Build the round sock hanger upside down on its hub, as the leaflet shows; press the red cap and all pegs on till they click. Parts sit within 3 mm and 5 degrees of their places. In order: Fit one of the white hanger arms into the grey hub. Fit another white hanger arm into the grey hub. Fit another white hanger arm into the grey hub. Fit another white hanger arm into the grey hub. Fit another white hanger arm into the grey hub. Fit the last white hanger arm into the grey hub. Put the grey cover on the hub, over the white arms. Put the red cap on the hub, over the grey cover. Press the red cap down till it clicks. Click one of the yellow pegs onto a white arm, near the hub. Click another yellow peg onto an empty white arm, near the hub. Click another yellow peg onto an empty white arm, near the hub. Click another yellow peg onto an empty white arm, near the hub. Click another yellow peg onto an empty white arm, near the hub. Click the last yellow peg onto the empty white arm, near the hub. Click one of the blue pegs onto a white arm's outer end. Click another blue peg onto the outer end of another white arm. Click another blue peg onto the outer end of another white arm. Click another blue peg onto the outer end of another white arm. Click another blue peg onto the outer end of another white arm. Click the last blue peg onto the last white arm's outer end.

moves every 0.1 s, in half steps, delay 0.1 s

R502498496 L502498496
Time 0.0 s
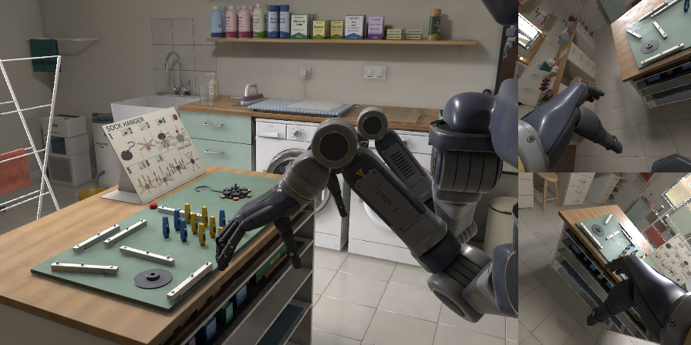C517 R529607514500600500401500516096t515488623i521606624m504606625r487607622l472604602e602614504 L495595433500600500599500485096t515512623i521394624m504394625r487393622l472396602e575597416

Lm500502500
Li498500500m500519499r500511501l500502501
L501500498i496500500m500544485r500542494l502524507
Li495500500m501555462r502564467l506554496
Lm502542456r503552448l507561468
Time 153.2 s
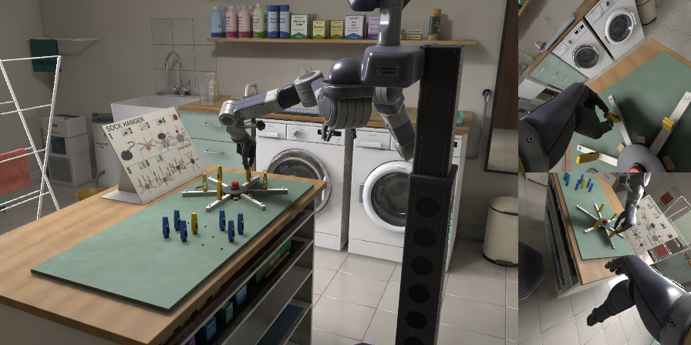C517 R576609710500600500405500468096t515488623i521606624m504606625r487607622l472604602e633610679 L487626679499600499460499408009t515471624i516438625m507455564r490457557l478459552e538550626

L467488401500502500500m500500505r500501504l501501503e484478496
L458498384m500500503e472488494
L456500379501502498500m500500502r500500502l500500502e464496492
L457498377m500500502e458496489
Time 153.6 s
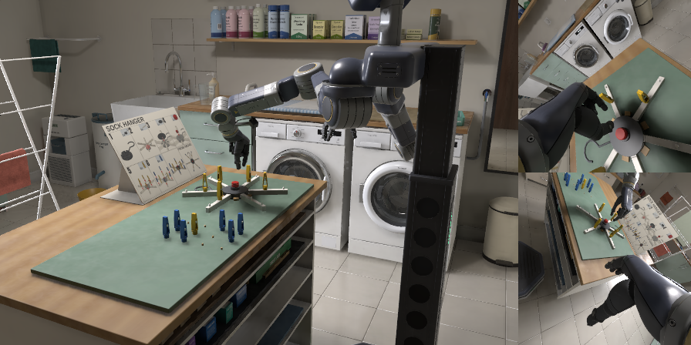C517 R576609710500600500405500468096t515488623i521606624m504606625r487607622l472604602e633610679 L480621660499600499459499409013t515473624i515434625m507456569r490459561l478460555e536545625

L457498377500502500500r500500502e448502486
L457500377m500500502r500500502l500500502e441506482
L458502375498502499500m500500502r500500502e435508477
L458500375498502499500r500500502e429512471
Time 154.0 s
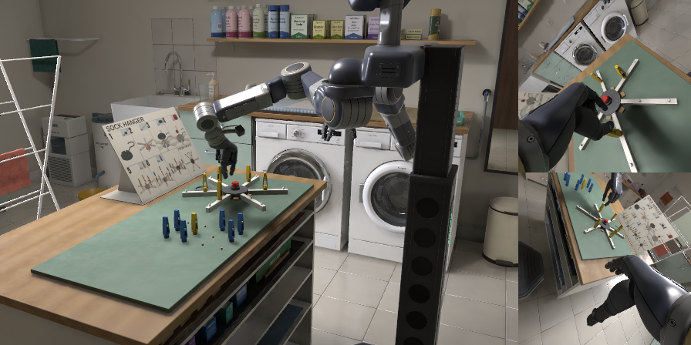C517 R576609710500600500405500468096t515488623i521606624m504606625r487607622l472604602e633610679 L469621630499600500458500409013t515473624i515434625m507456572r490459564l478460558e522545620

L457498377m499500502e426516465
L457500377500502500500e425512458
L457502377l501501501e423516450
L457500377498502499500e426520444
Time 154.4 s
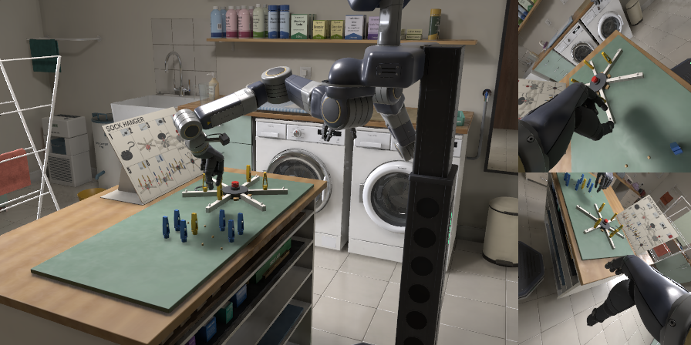C517 R576609710500600500405500468096t515488623i521606624m504606625r487607622l472604602e633610679 L459621603499600500457500410013t515473624i515434625m506456574r490459566l478460559e505548611

L460500381e425504433
L465508400500502500500e437492435
L474516422e451506444
L486522454
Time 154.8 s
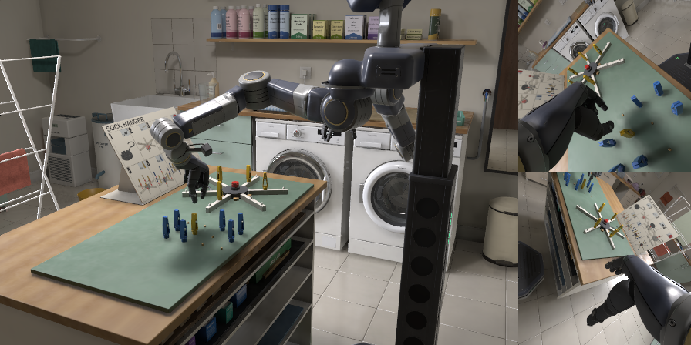C517 R576609710500600500405500468096t515488623i521606624m504606625r487607622l472604602e633610679 L452622582500600500456500410013t515473624i515434625m506456574r490459566l479461560e494548600

L495522479
L500512496
hold
L501500498
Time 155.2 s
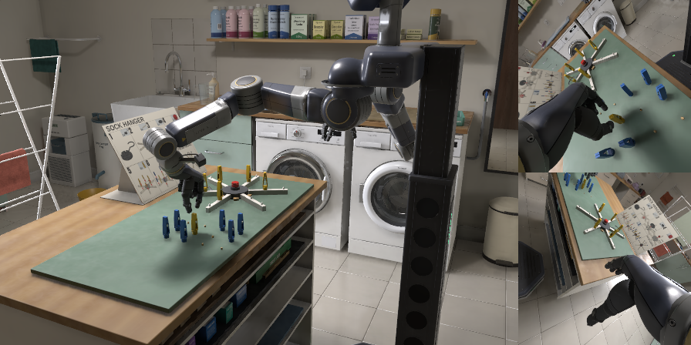C517 R576609710500600500405500468096t515488623i521606624m504606625r487607622l472604602e633610679 L449626575500600500456500410013t515473624i515434625m506456574r490459566l479461560e490551596

hold
hold
hold
L503506499
